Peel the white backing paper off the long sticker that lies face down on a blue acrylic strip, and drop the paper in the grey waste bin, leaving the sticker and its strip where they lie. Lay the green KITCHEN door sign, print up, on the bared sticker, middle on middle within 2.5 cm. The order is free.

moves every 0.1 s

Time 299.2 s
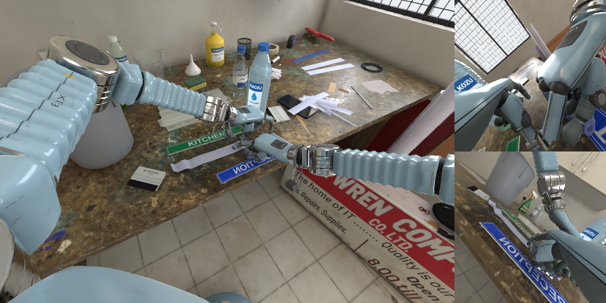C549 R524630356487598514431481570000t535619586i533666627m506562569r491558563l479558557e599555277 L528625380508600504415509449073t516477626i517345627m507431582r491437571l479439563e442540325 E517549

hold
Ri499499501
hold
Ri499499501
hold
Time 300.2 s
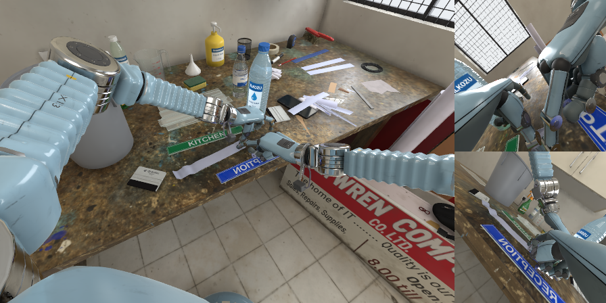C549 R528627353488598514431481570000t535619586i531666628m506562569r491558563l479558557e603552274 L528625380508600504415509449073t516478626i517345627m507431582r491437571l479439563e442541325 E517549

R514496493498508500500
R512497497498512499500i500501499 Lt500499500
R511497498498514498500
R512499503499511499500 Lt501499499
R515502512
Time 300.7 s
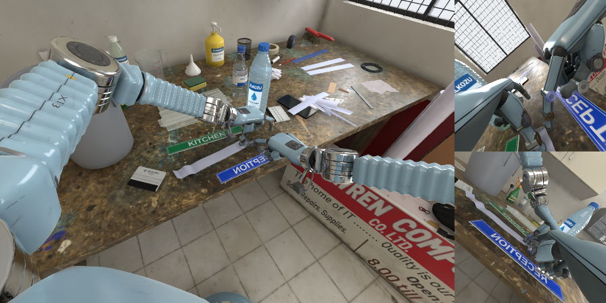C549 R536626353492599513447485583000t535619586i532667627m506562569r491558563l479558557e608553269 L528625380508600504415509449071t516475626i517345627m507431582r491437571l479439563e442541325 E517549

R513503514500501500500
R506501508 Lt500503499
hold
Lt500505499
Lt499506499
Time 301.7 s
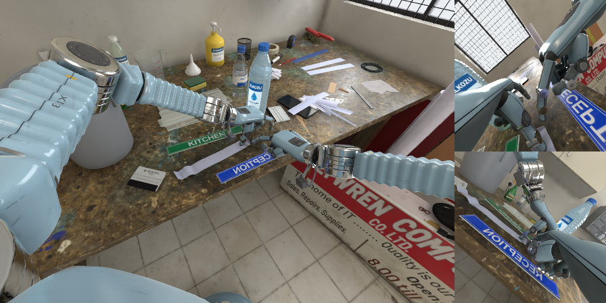C549 R538626355492599513447485583000t535619586i532667627m506562569r491558563l479558557e607552270 L528625380508600504415509449072t516476627i517345627m507431582r491437571l479439563e442541325 E517549

hold
Lt499505498
hold
Lt499507497
hold
hold
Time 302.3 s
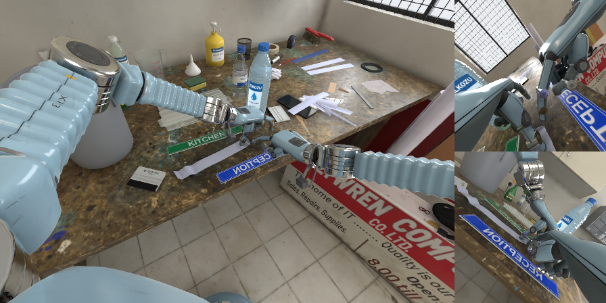C549 R538626355492599513447485583000t535619586i532667627m506562569r491558563l479558557e607552270 L528626380508600504415509449071t516476627i517345627m507431582r491437571l479439563e442541325 E517549

Lt500507497
Lt500507497
R499499501 Lt500506497
R495498504 Lt500501500
R492497506 Lt500497502
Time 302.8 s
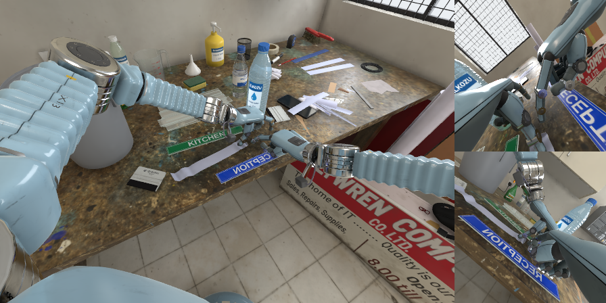C549 R537626356492599513447485583000t535619586i532667627m506562569r491558563l479558557e606552271 L528626380508600504415509449078t516482624i517345627m507431582r491437571l479439563e442541325 E517549

R491500506 Lt500496502
R493502505
Lt500497500
hold
Lt500498500
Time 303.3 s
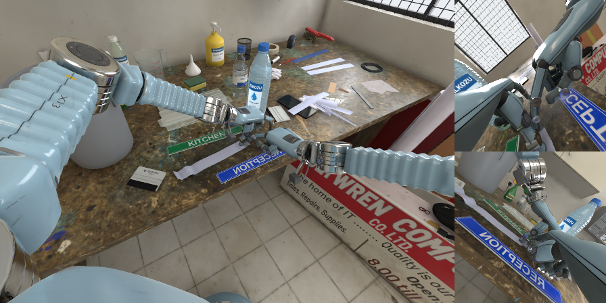C549 R534626358492599513447485583000t535619586i532667627m506562569r491558563l479558557e604552273 L528626380508600504415509449071t516476626i517345627m507431582r491437571l479439563e442541325 E517549

hold
Lt500501500
R500500500 Lt500501500
R500501500 Lt500502500
R500502500
R500502500
R500502499
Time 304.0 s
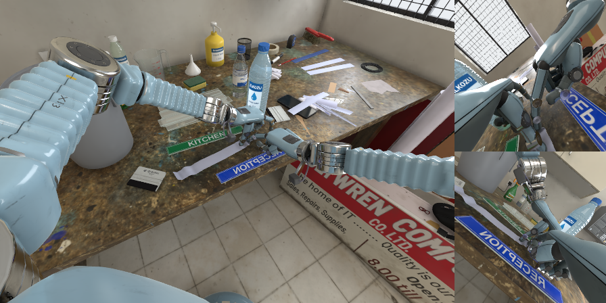C549 R535627359492599513447485583000t535619586i532667627m506562569r491558563l479558557e604553273 L528626380508600504415509449073t516478626i517345627m507431582r491437571l479439563e442541325 E517549

hold
hold
R500501500
R500502500
R500502500 Lt500499500
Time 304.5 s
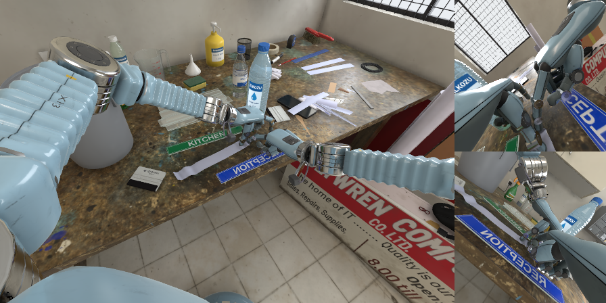C549 R535628358492599513447485583000t535619586i532667627m506562569r491558563l479558557e604554273 L528626380508600504415509449073t516478626i517345627m507431582r491437571l479439563e442541325 E517549

R501502500
hold
hold
hold
R499500499
hold
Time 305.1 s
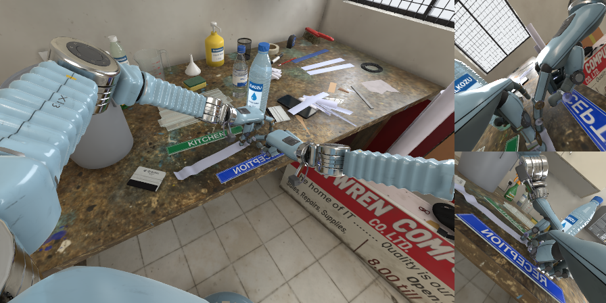C549 R535628358492599513447485583000t535619586i532667627m506562569r491558563l479558557e604554273 L528626380508600504415509449072t516477626i517345627m507431582r491437571l479439563e442541325 E517549

R499500499
R499500499
Lt500501500
hold
hold
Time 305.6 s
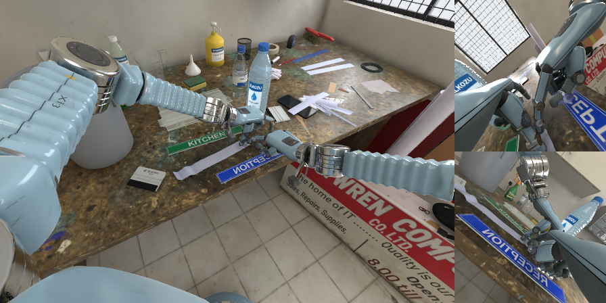C549 R534629358492599513447485583000t535619586i532667627m506562569r491558563l479558557e604554272 L528626380508600504415509449073t516478626i517345627m507431582r491437571l479439563e442541325 E517549

Lt500500499
hold
R499500500
hold
R499500499 Lt500505499
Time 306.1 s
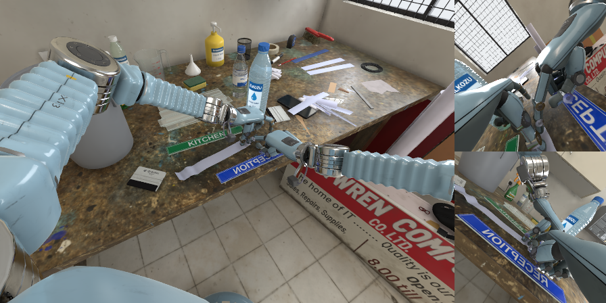C549 R534629358492599513447485583000t535619586i531667627m506562569r491558563l479558557e604555273 L528626380508600504415509449069t517474627i517345627m507431582r491437571l479439563e442541325 E517549

Lt499506499
R499500499
Lt499505499
Lt500503499
hold
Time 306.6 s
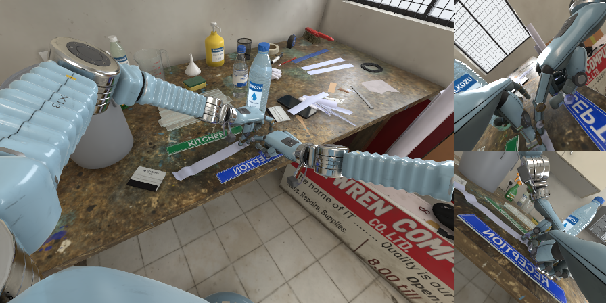C549 R534629358492599513447485583000t535619586i532667627m506562569r491558563l479558557e604555272 L528626380508600504415509449075t516480626i517345627m507431582r491437571l479439563e442541325 E517549

hold
Lt500500499
hold
hold
hold
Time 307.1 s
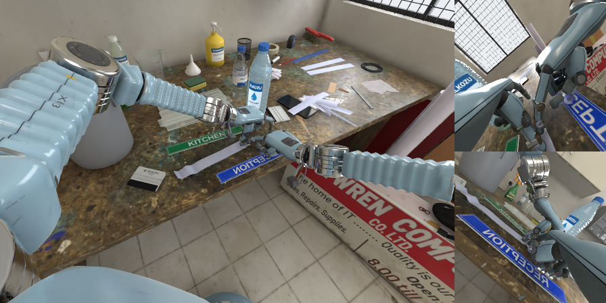C549 R534629358492599513447485583000t535619586i531667627m506562569r491558563l479558557e604555272 L528626380508600504415509449070t517474627i517345627m507431582r491437571l479439563e442541325 E517549

hold
R499500499 Lt499507498
R498500499i501500500
R498500499 Lt499508497
hold
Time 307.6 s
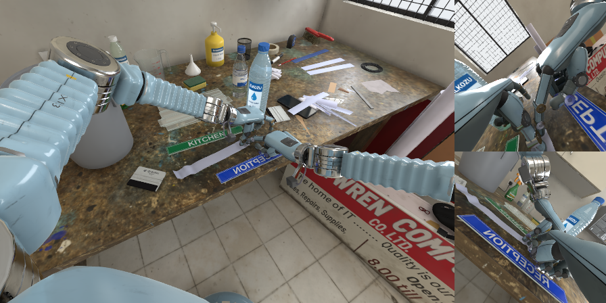C549 R533629358492599513447485583000t535619586i532667627m506562569r491558563l479558557e604555272 L528626380508600504415509449071t516476627i517345627m507431582r491437571l479439563e442541325 E517549

R499500499 Lt500507497
hold
hold
Lt500498501
Lt500495502
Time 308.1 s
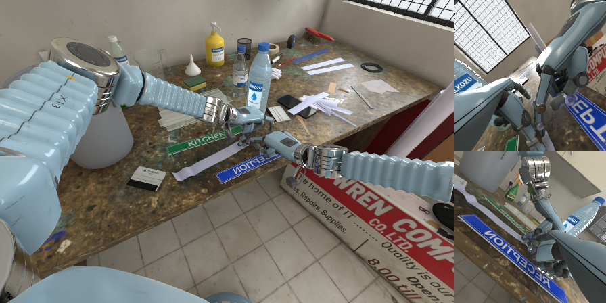C549 R533629358492599513447485583000t535619586i532667627m506562569r491558563l479558557e604555272 L528626380508600504415509449078t516482625i517345627m507431582r491437571l479439563e442541325 E517549

hold
Lt500497500
hold
hold
hold
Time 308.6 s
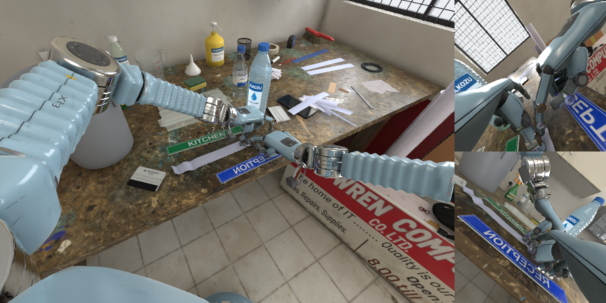C549 R533629358492599513447485583000t535619586i531667627m506562569r491558563l479558557e604555272 L528626380508600504415509449071t516475626i517345627m507431582r491437571l479439563e442541325 E517549

Lt500502500
hold
Lt500502500
Lt500501500
hold
R500500500
R500501499
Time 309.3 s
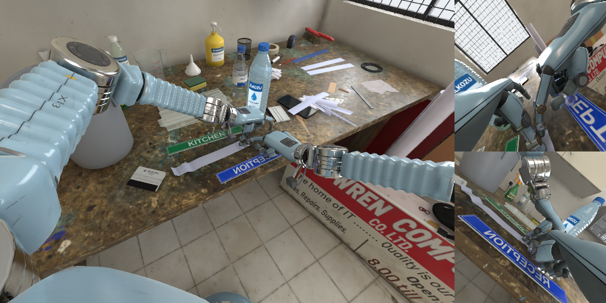C549 R533629358492599513447485583000t535619586i532667627m506562569r491558563l479558557e603555272 L528626380508600504415509449073t516478626i517345627m507431582r491437571l479439563e442541325 E517549

R500502499
R500502499
R499502499
hold
Lt501499500
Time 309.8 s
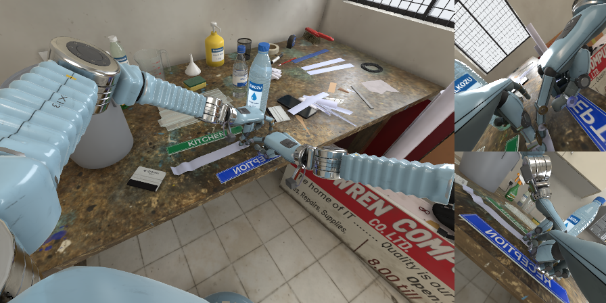C549 R533630358492599513447484583000t535619586i532667627m506562569r491558563l479558557e603556272 L528626380508600504415509449074t516478626i517345627m507431582r491437571l479439563e442541325 E517549

hold
Ri500499501
hold
L500499500
L500496500
L500492501
L499490501t499500500
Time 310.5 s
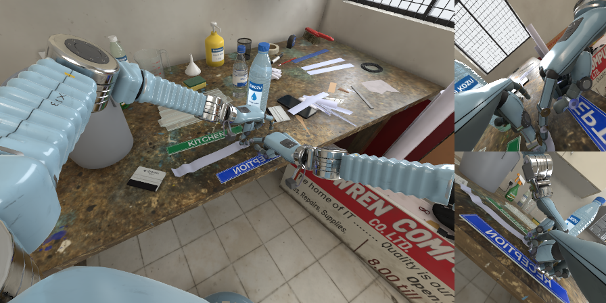C549 R533630357492599513447484583000t535619586i532667627m506562569r491558563l479558557e603556272 L528624380508600504415509449072t517477626i517345627m507431582r491437571l479439563e442539325 E517549

Ri501498501 L499489501
L499489501
L496491499
L482496493501499499500
L468501487501498498500
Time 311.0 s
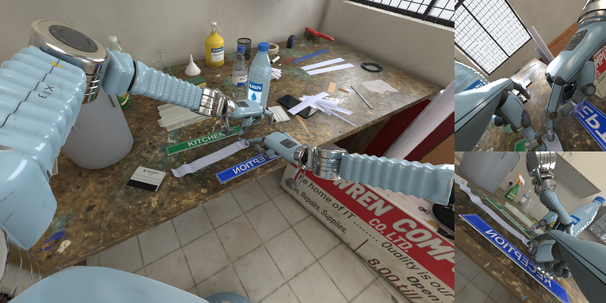C549 R533630357492599513447484583000t535619586i533667627m506562569r491558563l479558557e603556272 L524619379508600505415510448073t516477626i517345627m507431582r491437571l479439563e437536324 E517549

L460502484501498498500
R500500500i499498501 L460502484502498499500
L462503483502498499500
L464503484501498498500
R500500499i499499500 L468502486500498498500
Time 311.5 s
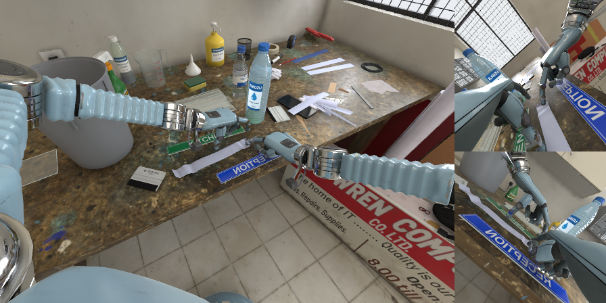C549 R533630357492599513447484583000t535619586i532666627m506562569r491558563l479558557e604556272 L504620371511599508418514445073t516477626i517345627m507431582r491437571l479439563e413542312 E517549

L474502488500499499500
L481501491500499499500
L487501494
L494501497
Ri500500501 L498500499500500500500
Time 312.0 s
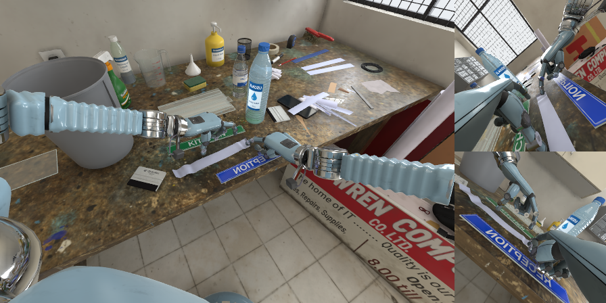C549 R533630357492599513447484583000t535619586i531666627m506562569r491558563l479558557e604556272 L494621366512599509419515443073t516477626i517345627m507431582r491437571l479439563e405543306 E517549

hold
hold
L501500500
Lt505497501i500496499m500500501
Ri501499500 Lt532477501i502486493m499498520r500500507l501500501
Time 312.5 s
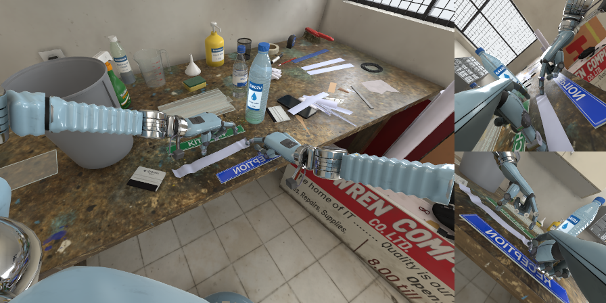C549 R533630357492599513447484583000t535619586i531667627m506562569r491558563l479558557e604556272 L494621366512599509419515444072t517477627i517344627m507431582r491437571l479439563e405543306 E517549

Lt558445486i507465478m497452553r498480543l500496521
Lt556420460i510461469m497384538r491421558l490463548
Lt518412439i510470471m499365492r491370518l478409533
Lt484434447i506486482m501406462r492381471l473398496
Lt473464471i503494490r497435456l484426466
